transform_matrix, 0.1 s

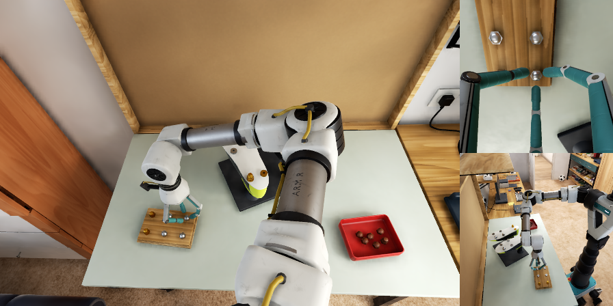R 451 -85 46, 0 0 -100, 65 -76 -1, 25, tips 0 -19 199, 16 9 199, -17 9 199. Camera 39 -208 852, 61 -6 -79, -19 -98 -7
matrix: 0.756 0.654 -0.004 0.451 0.654 -0.756 0.004 -0.085 0.000 -0.005 -1.000 0.046; gripper: 0.025; thumb: 0.000 -0.019 0.199; index: 0.016 0.009 0.199; middle: -0.017 0.009 0.199

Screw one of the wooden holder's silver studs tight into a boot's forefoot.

matrix: 0.756 0.655 -0.002 0.450 0.655 -0.756 0.004 -0.085 0.001 -0.005 -1.000 0.034; middle: -0.018 0.009 0.199
